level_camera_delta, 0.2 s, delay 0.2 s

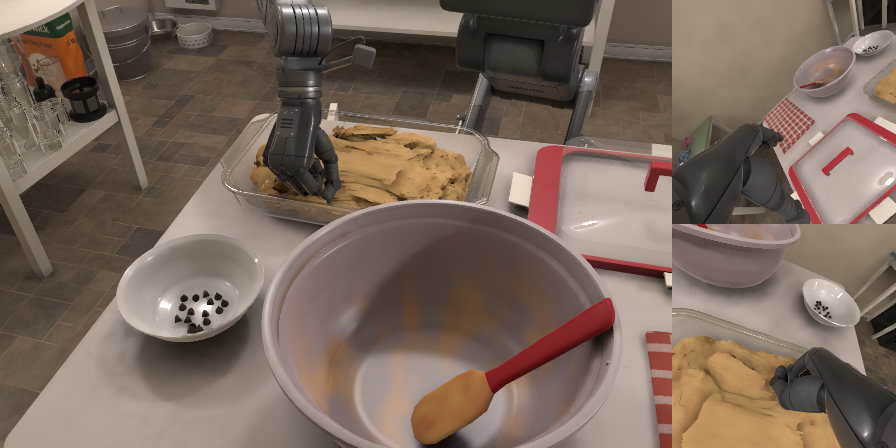R -47 542 723, 30 95 8, -49 22 -84, 0, tips 37 66 100, 21 42 63, 6 39 63, -10 38 58, -22 37 55. L 495 239 677, 0 100 0, 44 0 90, 96, tips 15 12 123, 21 -106 124, 4 -106 125, -13 -107 122, -28 -104 102. Base. Camera 558, -4 64 77, 100 6 0

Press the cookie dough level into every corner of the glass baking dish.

R491472504505502499500t493500503i500500500m500502502r501501500l500500500 L496501496500500500500 B500500499
